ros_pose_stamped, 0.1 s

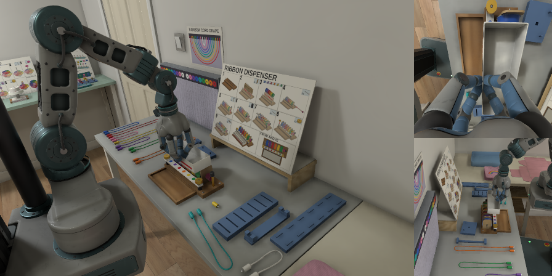R 357 227 138, 6 -1 -100, 84 -54 5, 4, tips 0 -11 158, 12 0 157, 0 12 157, -12 0 157. Base. Camera 157 -544 605, 33 82 -46, 91 -41 -9
pose: {position: {x: 0.3568, y: 0.2272, z: 0.1380}, orientation: {x: 0.878, y: 0.479, z: 0.023, w: 0.018}}
gripper: {position: 0.0039}
thumb: {thumb_x: 0.0000, thumb_y: -0.0109, thumb_z: 0.1577}
index: {index_x: 0.0121, index_y: 0.0000, index_z: 0.1574}
middle: {middle_x: 0.0000, middle_y: 0.0120, middle_z: 0.1570}
ring: {ring_x: -0.0118, ring_y: 0.0000, ring_z: 0.1567}
base: {forward: 0.0000, left: 0.0000, turn_left: 0.000}

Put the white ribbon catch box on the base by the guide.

pose: {position: {x: 0.3322, y: 0.2317, z: 0.1301}, orientation: {x: 0.880, y: 0.475, z: -0.013, w: 0.001}}
gripper: {position: 0.0000}
thumb: {thumb_x: 0.0000, thumb_y: 0.0018, thumb_z: 0.1512}
index: {index_x: -0.0068, index_y: 0.0000, index_z: 0.1467}
middle: {middle_x: 0.0010, middle_y: -0.0051, middle_z: 0.1470}
ring: {ring_x: 0.0042, ring_y: 0.0000, ring_z: 0.1474}
base: {forward: -0.0001, left: 0.0000, turn_left: 0.000}
